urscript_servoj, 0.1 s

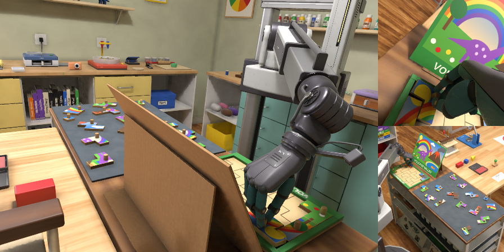R joints -27 80 218 -33 -62 66, 761 277 38, -3 0 -100, 88 -47 -2, 2, tips 16 40 122, 24 62 122, 6 52 123, -8 30 72, -17 31 64. Torso joints 645. Base. Camera 1194 398 360, -76 -56 -34, -62 78 9
servoj([-0.4739, 1.3927, 0.218, -0.5742, -1.0844, 1.1489])
rq_move(248)
set_thumb([0.016, 0.040, 0.122])
set_index([0.024, 0.062, 0.122])
set_middle([0.006, 0.052, 0.123])
set_ring([-0.008, 0.030, 0.072])
set_little([-0.017, 0.031, 0.064])
set_torso([0.645])
set_base([0.000, 0.000, 0.0000])

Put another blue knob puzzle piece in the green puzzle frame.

servoj([-0.4737, 1.3889, 0.222, -0.5741, -1.0766, 1.1431])
rq_move(254)
set_thumb([0.017, 0.043, 0.122])
set_index([0.023, 0.059, 0.122])
set_ring([-0.008, 0.029, 0.071])
set_little([-0.017, 0.031, 0.065])
